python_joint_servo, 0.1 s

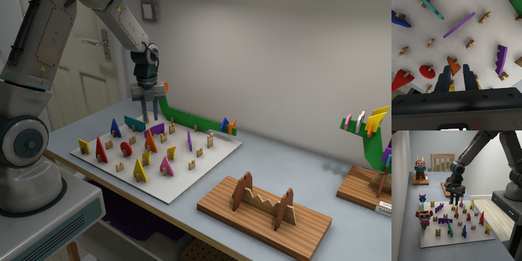R joints 0 30 4 111 -3 39 -38, 534 22 131, 1 0 -100, 68 -73 1, 24. Torso joints 519. Base. Camera -261 -702 653, 73 49 -48, 55 -83 -2
arm.servo_j([0.002, 0.520, 0.063, 1.933, -0.054, 0.685, -0.660])
arm.gripper.move(0.024)
torso.move(0.519)
base.move(0.000, 0.000, 0.000)

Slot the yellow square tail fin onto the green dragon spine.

arm.servo_j([-0.044, 0.477, 0.118, 2.044, -0.083, 0.629, -0.712])
